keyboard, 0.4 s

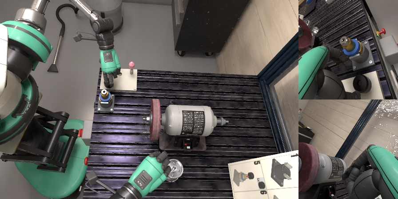R 81 662 154, 43 71 55, 53 -70 49, 0, tips 21 44 80, 17 48 125, 6 44 75, -10 40 66, -22 39 60. L -117 807 524, -1 100 1, -25 -1 97, 55, tips 15 -12 124, 24 -82 125, 6 -81 125, -10 -40 66, -21 -39 60. Base. Camera 893, 7 88 46, 100 -8 0

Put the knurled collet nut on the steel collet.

L> f6 w3 x1
